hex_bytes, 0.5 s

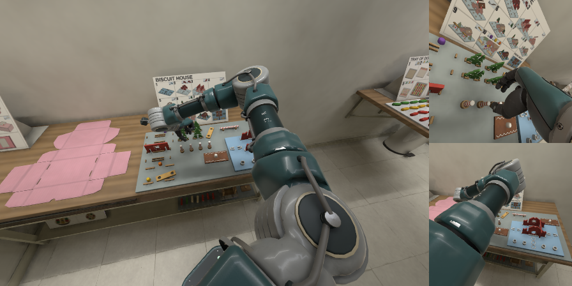R -139 512 495, 20 98 0, 25 -6 97, 31, tips 15 24 124, 24 70 126, 6 70 125, -10 40 66, -21 39 60. Base. Head -43 49. Camera 628, 0 75 66, 100 0 0

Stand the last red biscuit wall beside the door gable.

D396437537AA78444EACB800800800800800800800800800800800800800800800800800800800800
